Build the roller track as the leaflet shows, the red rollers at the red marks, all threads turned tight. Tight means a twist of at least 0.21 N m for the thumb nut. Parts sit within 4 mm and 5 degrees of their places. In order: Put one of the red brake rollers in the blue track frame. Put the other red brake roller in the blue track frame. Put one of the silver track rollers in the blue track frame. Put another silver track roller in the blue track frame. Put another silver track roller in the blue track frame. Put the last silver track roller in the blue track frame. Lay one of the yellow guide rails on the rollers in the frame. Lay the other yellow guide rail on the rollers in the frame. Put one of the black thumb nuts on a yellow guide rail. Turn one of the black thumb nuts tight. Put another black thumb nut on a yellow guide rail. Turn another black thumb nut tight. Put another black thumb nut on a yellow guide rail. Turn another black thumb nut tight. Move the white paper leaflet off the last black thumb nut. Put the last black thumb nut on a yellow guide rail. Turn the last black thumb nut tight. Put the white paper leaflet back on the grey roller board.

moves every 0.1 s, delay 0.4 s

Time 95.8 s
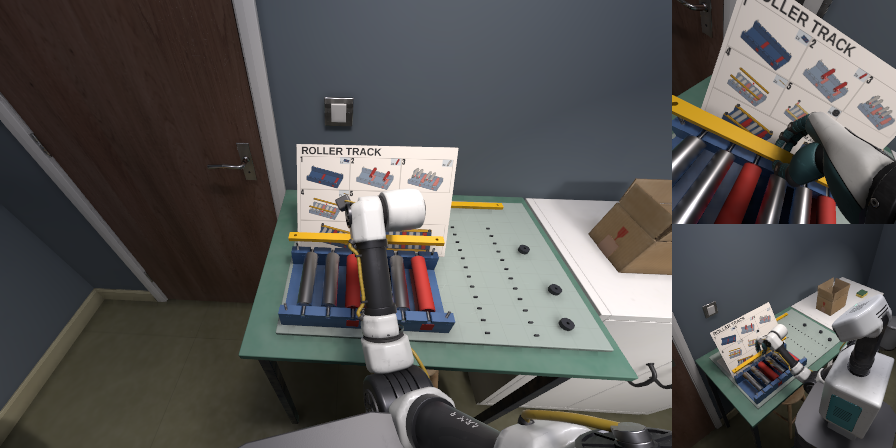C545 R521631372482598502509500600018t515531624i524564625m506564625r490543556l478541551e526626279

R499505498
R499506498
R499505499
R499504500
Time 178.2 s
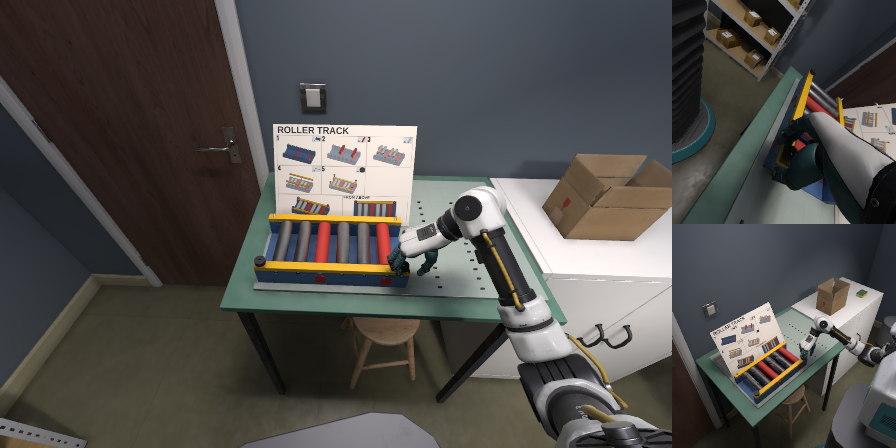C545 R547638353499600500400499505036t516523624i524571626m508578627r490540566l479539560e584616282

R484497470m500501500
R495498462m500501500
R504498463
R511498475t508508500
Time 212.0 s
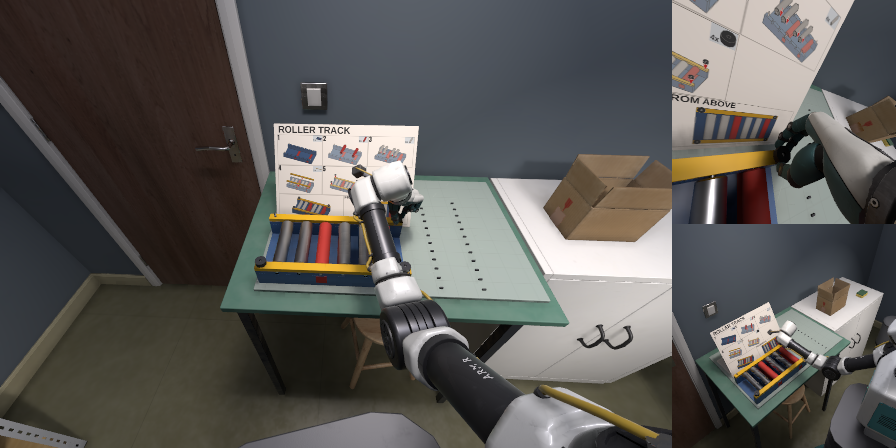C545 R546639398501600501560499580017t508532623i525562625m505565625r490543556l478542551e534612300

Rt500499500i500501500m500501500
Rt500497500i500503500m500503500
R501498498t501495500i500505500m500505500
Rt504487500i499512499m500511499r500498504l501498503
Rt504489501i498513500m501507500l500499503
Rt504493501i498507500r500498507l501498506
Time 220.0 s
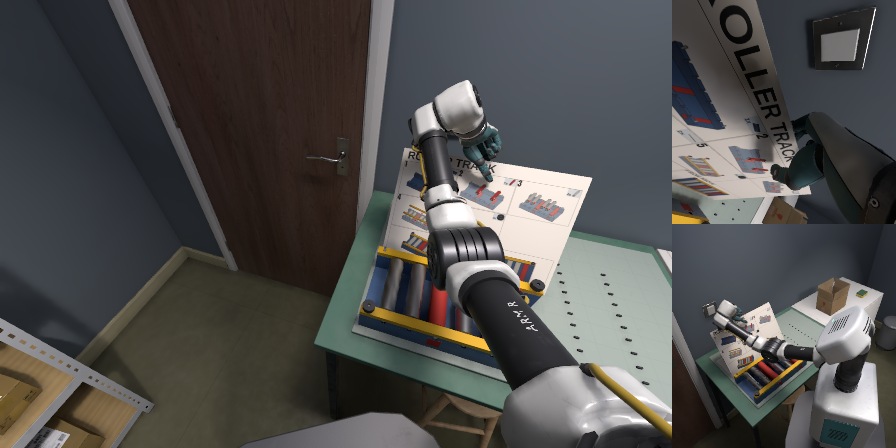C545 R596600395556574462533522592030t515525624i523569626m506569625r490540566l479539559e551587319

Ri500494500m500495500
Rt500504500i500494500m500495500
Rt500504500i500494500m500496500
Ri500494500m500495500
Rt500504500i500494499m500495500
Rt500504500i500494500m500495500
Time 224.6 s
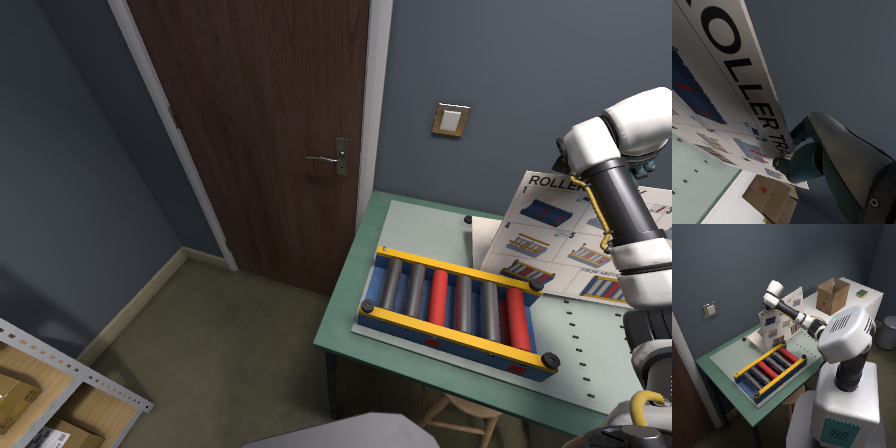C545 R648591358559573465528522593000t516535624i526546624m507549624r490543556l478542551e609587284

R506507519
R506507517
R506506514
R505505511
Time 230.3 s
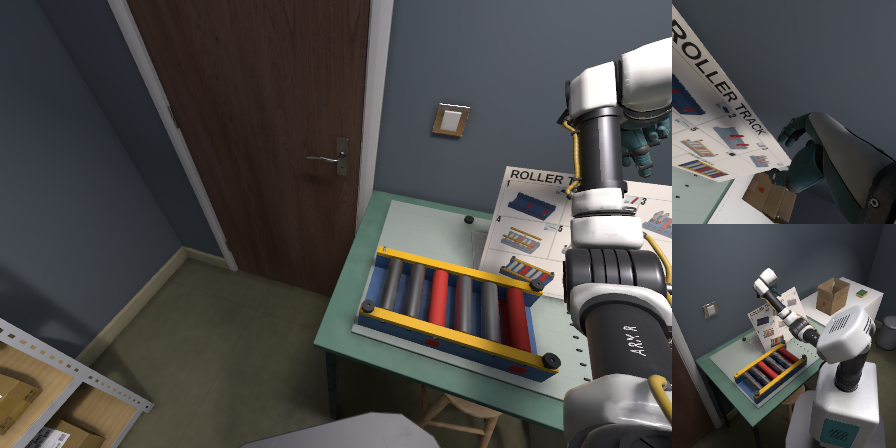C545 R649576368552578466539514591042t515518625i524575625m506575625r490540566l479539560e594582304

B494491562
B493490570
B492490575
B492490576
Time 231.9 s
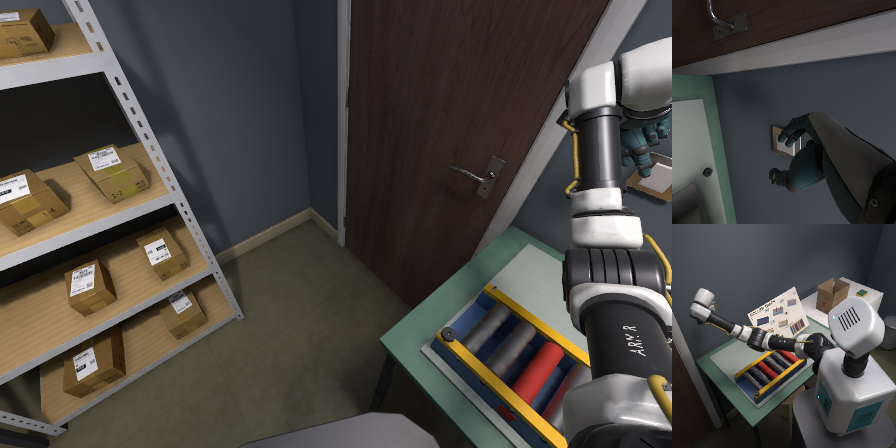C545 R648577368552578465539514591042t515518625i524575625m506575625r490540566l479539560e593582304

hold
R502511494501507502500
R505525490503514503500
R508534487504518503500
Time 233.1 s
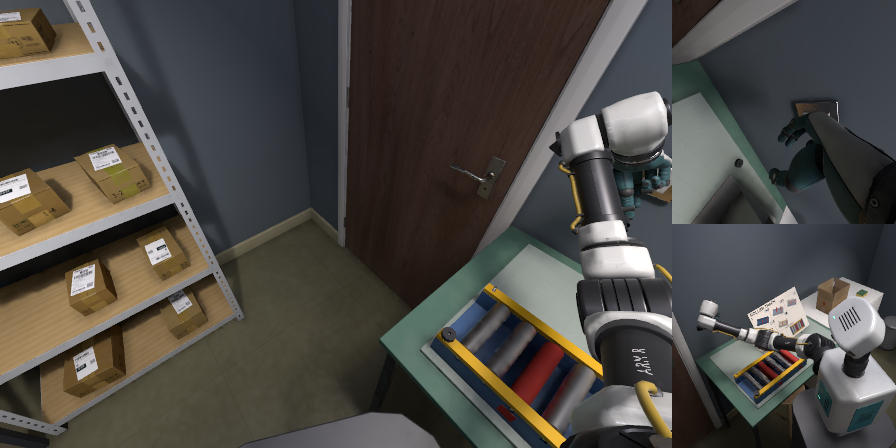C545 R654597360532584456568511572042t515518625i524575625m506575625r490540566l479539560e599588296

R518530481509518501500
R517527482510518500500
R517525482511518500500
R515522484511517500500
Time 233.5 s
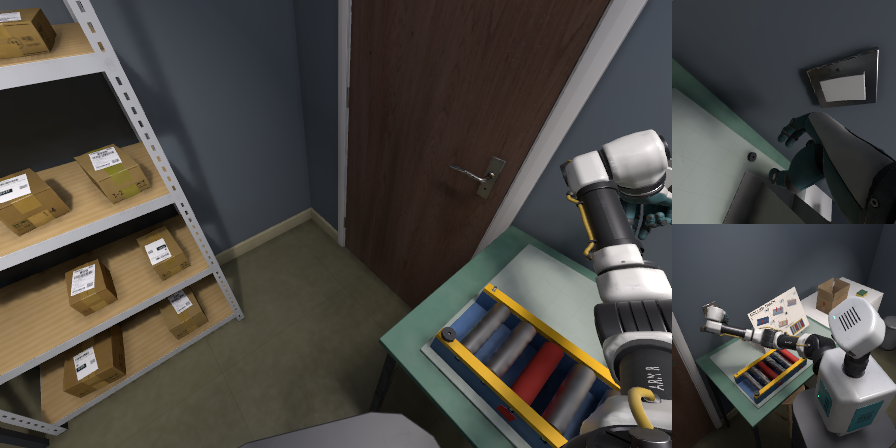C545 R662614352517589457587507548042t515518625i524575625m506575625r490540566l479539560e603590289

R514520484511517500500
R513519485511517500500
R512518485511518499500
R511518485511517499500
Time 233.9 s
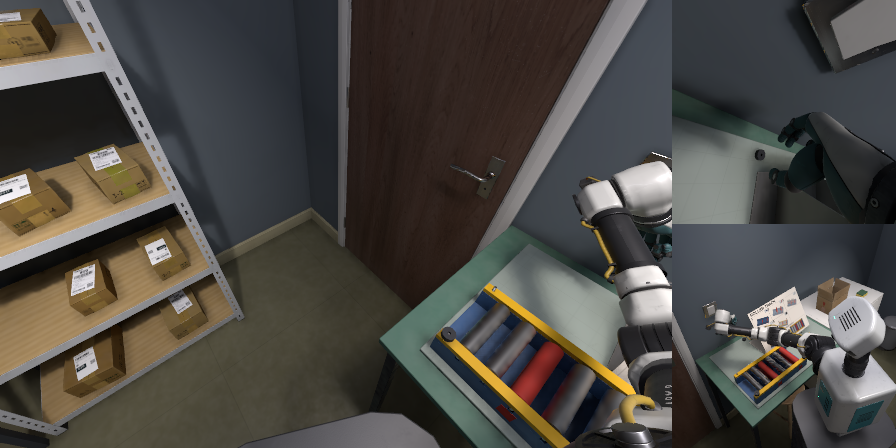C545 R668625346507594466596503528042t515518625i524575625m506575625r490540566l479539560e607591282

R510518486512517499500
R509519486512517499500
R508520486511517499500
R505523489507512499500
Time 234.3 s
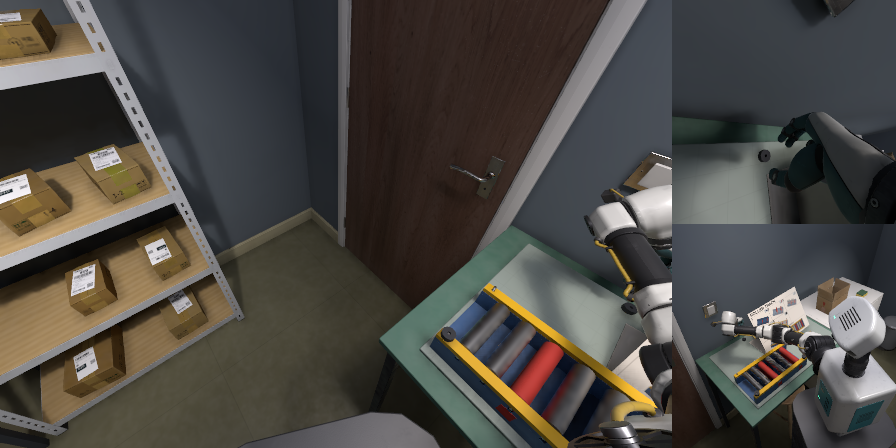C545 R674634341501598480600500504042t515518625i524575625m506575625r490540566l479539560e611590276

R502524493504507499500
R499515498
hold
R498498499
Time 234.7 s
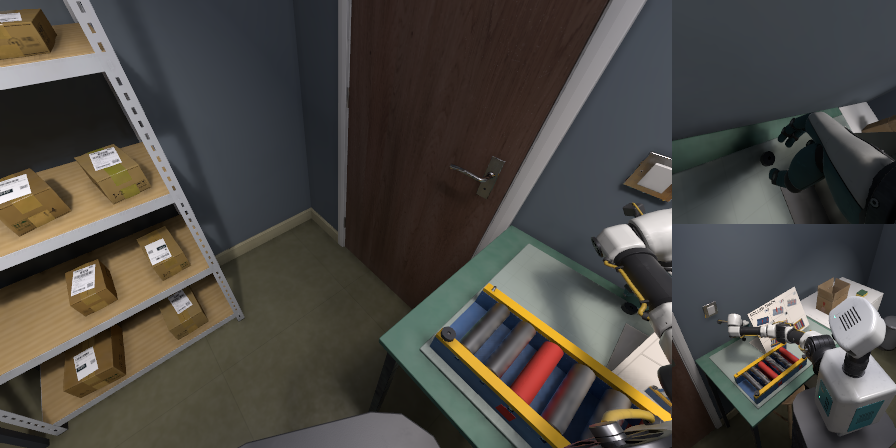C545 R679644336499600498597500478042t515518625i524575625m506575625r490540566l479539560e613590271

hold
hold
R498503499
R498509499501500500500
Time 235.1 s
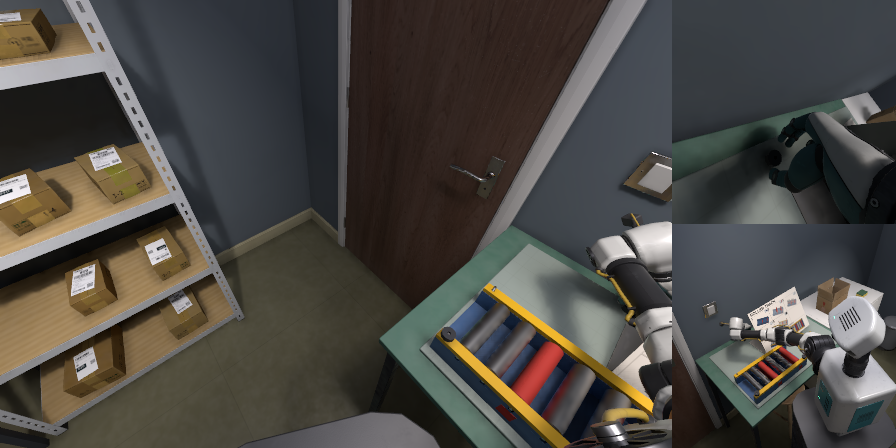C545 R679650335500600500597500474042t515518625i524575625m506575625r490540566l479539560e611593272

R498513499
R499511499
R498506499
R498500499
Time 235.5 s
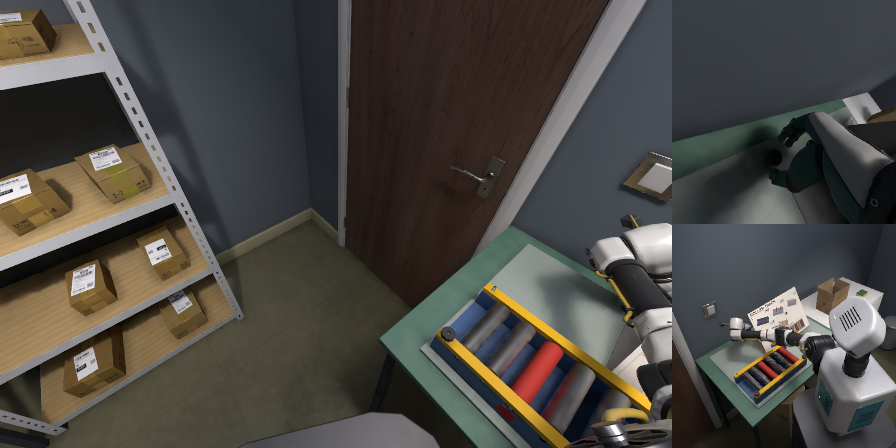C545 R679652335500600500597500474042t515518625i524575625m506575625r490540566l479539560e610594272

hold
hold
Rt500507500i500495500m500494500
Rt500513500i500489500m500488500
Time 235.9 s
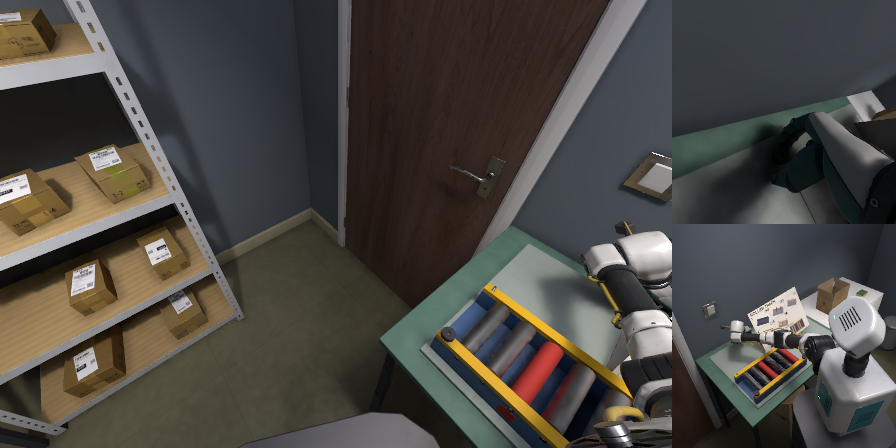C545 R679656335500600500597500474042t515518625i524575625m506575625r490540566l479539560e608597274

Rt500513500i500489500m500488500
Rt500510500i500489500m500489500
Rt500503499i499500500m500499499
Rt501509497i499499499m500498498r500500497l500500498
Rt502515495i499498498m500496497
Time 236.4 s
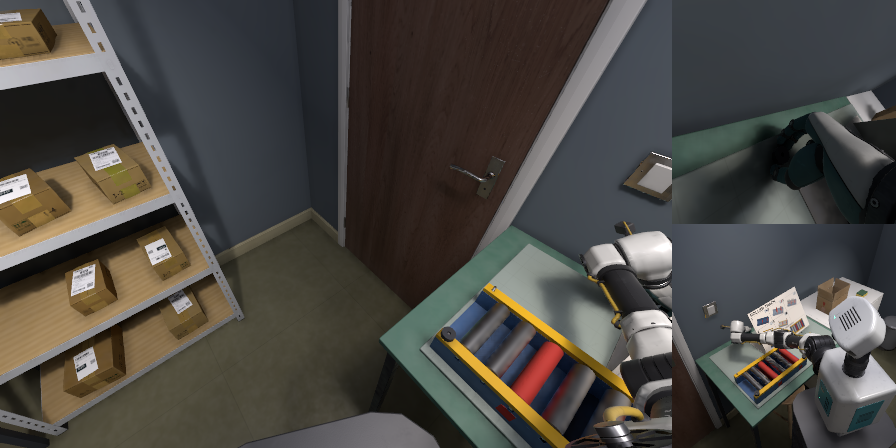C545 R679656335500600500597500474026t515526625i524568625m506568625r490540566l479539560e608597274

Ri499495498m500494497r500500497l501500497
R498496499t501513496i499493498m500491497r500500497l501501497
R498486499r500500497
R497476499500499499500r500500497l500500498
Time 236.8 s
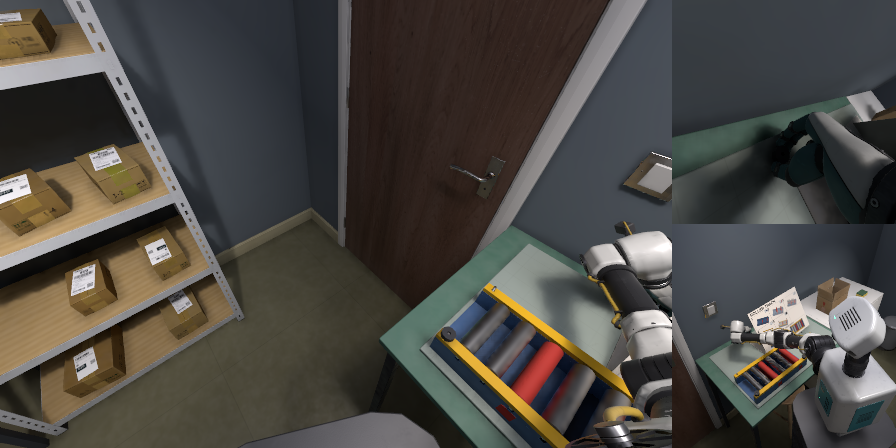C545 R679656335500600500597500474022t515529624i524566625m506566625r490540565l479539559e608597274

R488475501501496494500r500500497l500500498
R474482504502493489500
R459490504502490486500r500501497l500501498
R448496502502488486500
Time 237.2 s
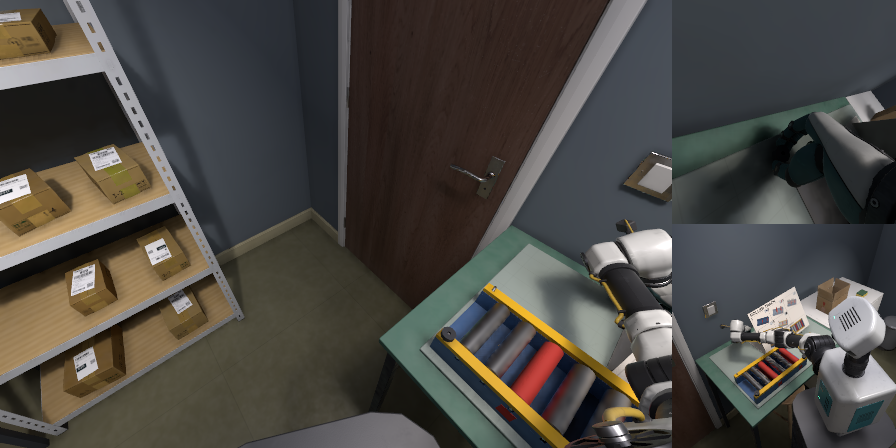C545 R679653335500600500597500474020t515530624i524566625m507566625r490540561l479540555e609596273

R441497498503487486500
R439494495504487485500i499494499r499501498l500501498
R441489491506488485500
R444484488507489486500
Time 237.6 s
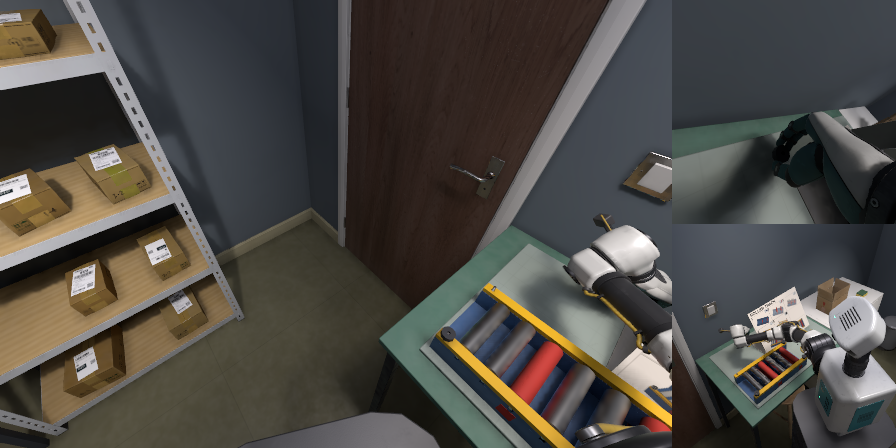C545 R668647337516599503598485485020t515530624i524565625m507566625r490541558l479540553e615591262

R446480485509488487500t500513496r500502499
R447478481509488487500
R449480476509488490500
R450483471508487492500
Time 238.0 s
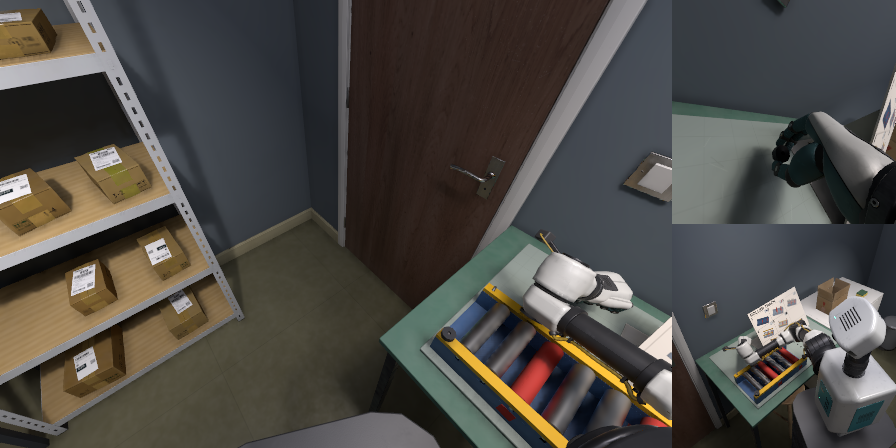C545 R648645336533594512594467499020t515530624i524565625m507566625r490541556l478541551e617592251

R452488467507485495500
R455492464505485499500
R460494467503486501500
R466495472501488502500
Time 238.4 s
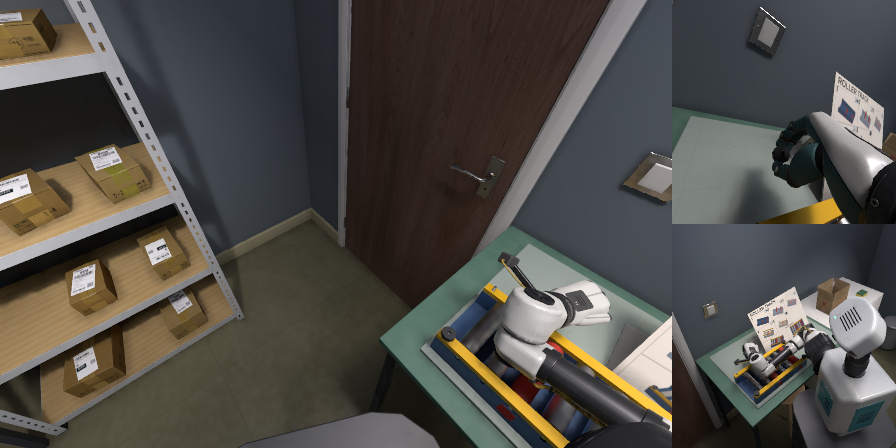C545 R624636327545583532586449511020t515530624i524565625m507566625r490543556l478542551e614597239

R478497483500492502500
R490499494
hold
R498500502
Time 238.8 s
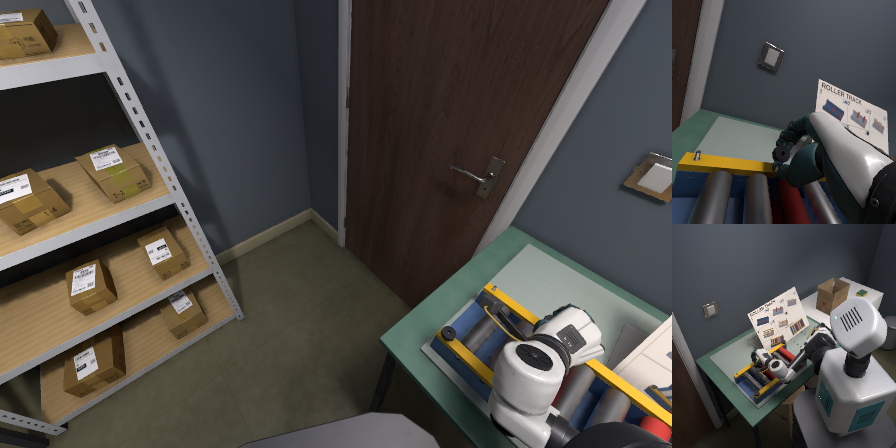C545 R607632314539580546581447524020t515530624i524565625m507566625r490543556l478542551e611596222

hold
hold
hold
hold
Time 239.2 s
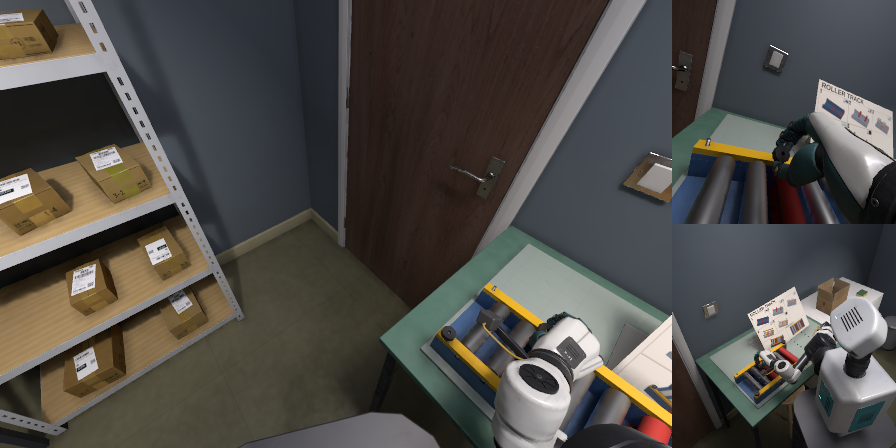C545 R603632311535580548581448528020t515530624i524565625m507566625r490543556l478542551e611594216

R498500502
R497501504
hold
hold
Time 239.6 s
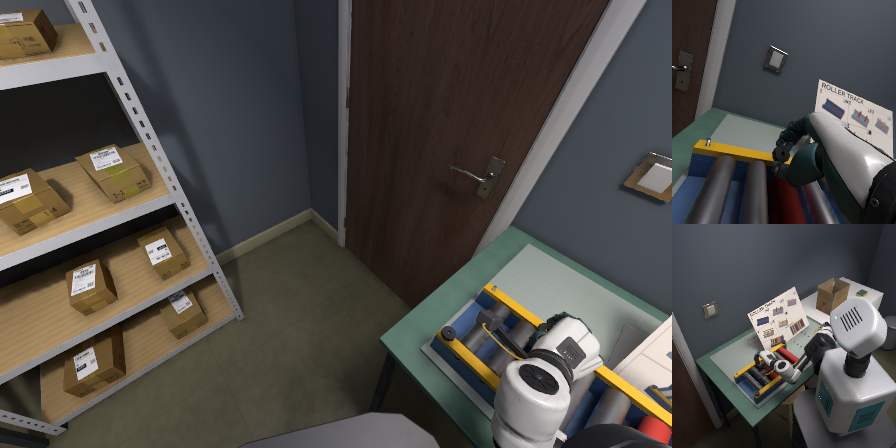C545 R603632311535580548581448528020t515530624i524565625m507566625r490543556l478542551e610594216

hold
B500501498
B501503489
B501506474
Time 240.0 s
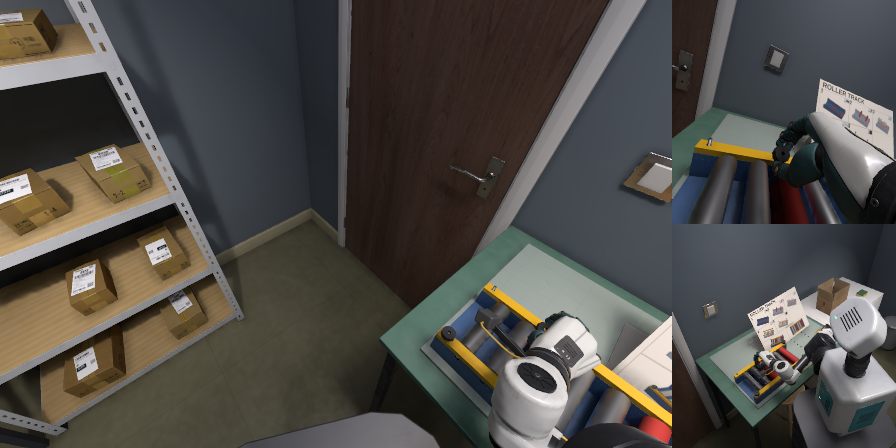C545 R603633311535580548581448528020t515530624i524565625m507566625r490543556l478542551e609596215

B502509459
B503512446
B504515436
B504516429
B504517426
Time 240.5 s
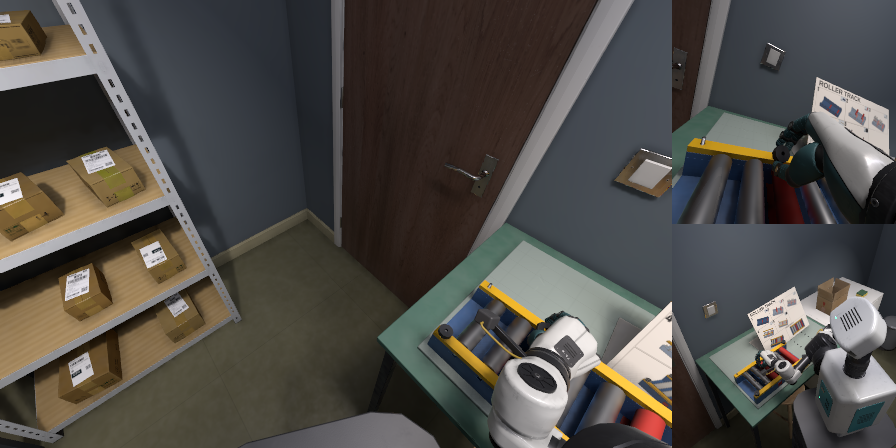C545 R603633311535581548581448528020t515530624i524565625m507566625r490543556l478542551e608596215

B505516427
B504516431
B504514437
B503512447
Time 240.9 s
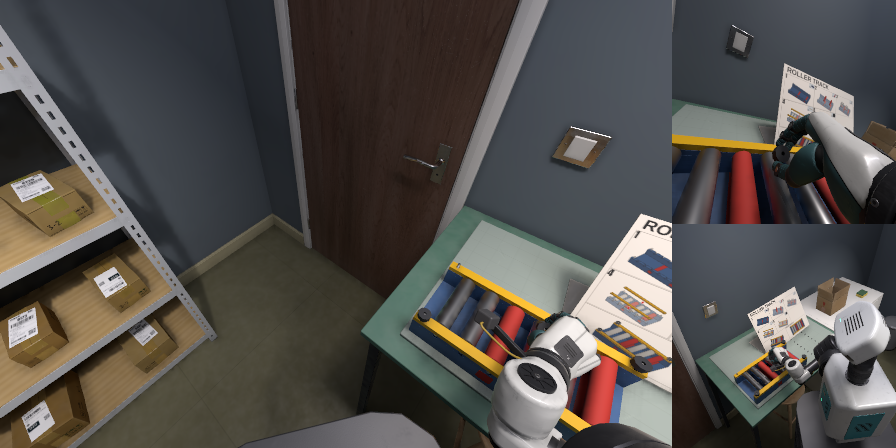C545 R603632311535580548581448528020t515530624i524565625m507566625r490543556l478542551e608596215

B502509460
B501506475
hold
hold
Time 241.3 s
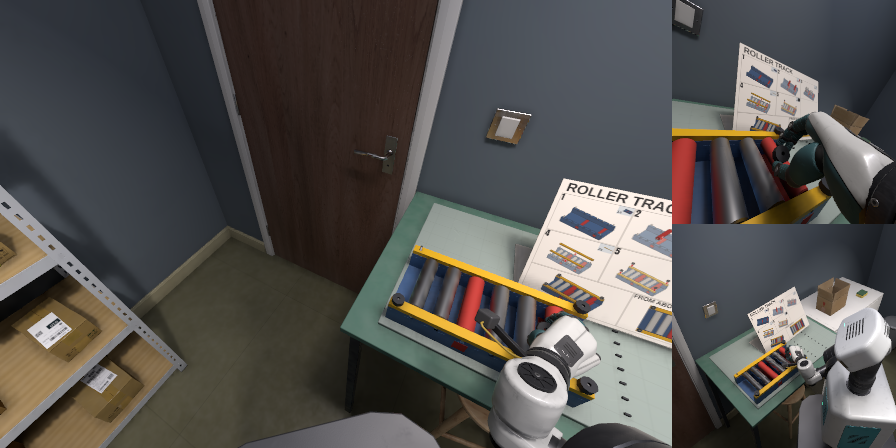C545 R603632312535580548581448528020t515530624i524565625m507566625r490543556l478542551e609596216

R498499503499500500500 B500500500
R492498510493497499500
R484497517487493499500
R478496523485489499500
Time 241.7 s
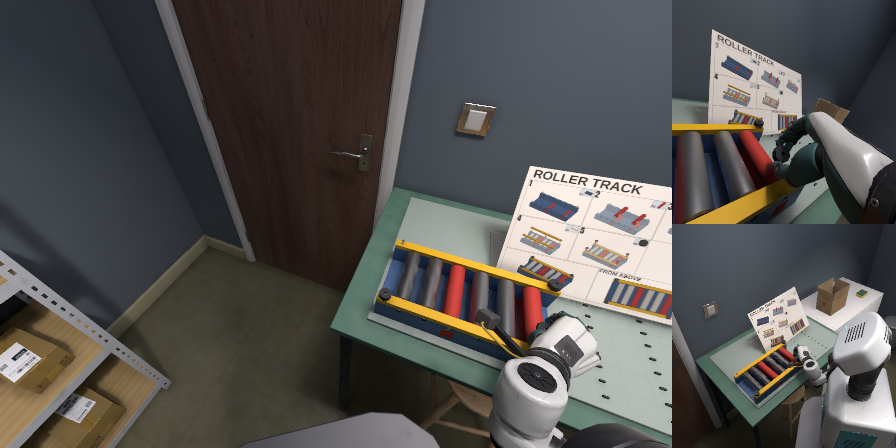C545 R604632312535580548581448528020t515530624i524565625m507566625r490543556l478542551e610596216

R476495525485487500500
R475493526487485500500
R474492527488483500500
R473491527490482501500t502512497m499492497
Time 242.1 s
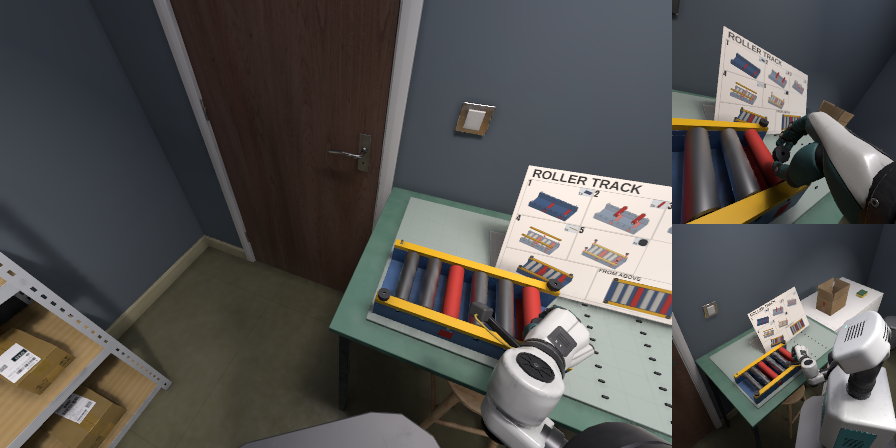C545 R600632315534584542579451536020t515530624i524565625m507566625r490543556l478542551e606601218

R472490528492482501500
R471490528493481502500
R470490529494481502500
R472492529495481502500
